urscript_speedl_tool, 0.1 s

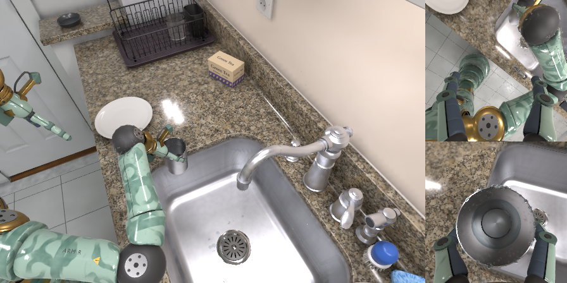R -137 589 432, 41 82 40, 69 0 -72, 61, tips 0 -37 97, 0 35 97. L -330 375 337, 23 97 12, 86 -14 -49, 83, tips 0 50 96, 0 -49 97. Camera 913, -5 78 62, 100 6 0

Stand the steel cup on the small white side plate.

speedl(in_tool([0.021, -0.225, -0.038, 0.16, 0.00, -0.20]), a=5) # right
rq_move(112) # right
set_thumb([0.000, 0.000, 0.000]) # right
set_index([0.000, 0.000, 0.000]) # right
speedl(in_tool([0.000, 0.000, 0.000, 0.00, 0.00, 0.00]), a=5) # left
rq_move(0) # left
set_thumb([0.000, 0.000, 0.000]) # left
set_index([0.000, 0.000, 0.000]) # left
